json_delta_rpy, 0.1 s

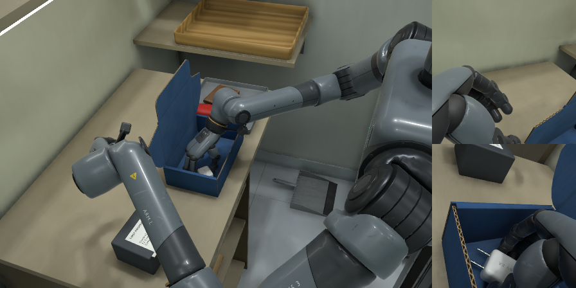R 532 -79 20, -11 9 -99, 65 76 -1, 32, tips 17 22 124, 26 70 125, 6 71 124, -14 43 56. L 620 111 246, -16 -71 -68, -99 16 6, 28, tips 17 -24 124, 26 -69 125, 6 -69 124, -15 -70 121. Base. Camera 145 615 880, 32 -65 -68, -91 -41 -4

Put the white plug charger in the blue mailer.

{"right": {"position": {"x": 0.0, "y": 0.3, "z": -0.4}, "grip": 0.38, "thumb": {"thumb_x": -0.4, "thumb_y": -1.8, "thumb_z": 0.2}, "index": {"index_x": 0.0, "index_y": 2.4, "index_z": 0.1}, "middle": {"middle_x": 0.0, "middle_y": 2.5, "middle_z": 1.0}}, "left": {"grip": 0.29}}
